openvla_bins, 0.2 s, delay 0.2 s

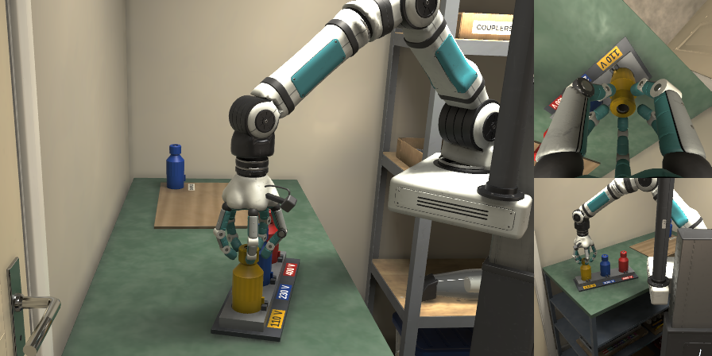R -34 134 1099, -4 96 28, -98 -9 16, 47, tips 0 -31 146, 30 -10 147, 19 26 147, -19 25 147, -30 -10 147. Base. Camera 581, 4 -96 -27

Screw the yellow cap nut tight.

128 128 127 131 68 111 59 128 132 128 123 130 128 125 123 129 132 124 129 133 130 128 128 128 128
